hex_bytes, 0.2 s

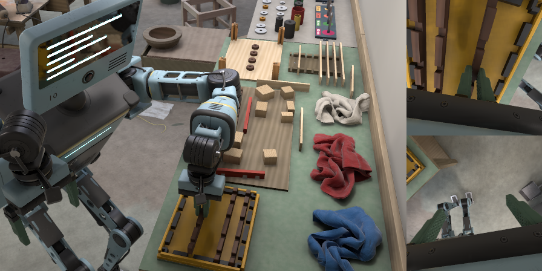R -308 658 566, 0 100 0, -60 0 -80, 110. L -8 868 769, 0 100 -1, -97 1 25, 10. Base. Camera 930, 0 62 78, 100 1 0

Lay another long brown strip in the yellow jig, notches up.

80080080080080080000080380282C7FA7E4806FF4800800800
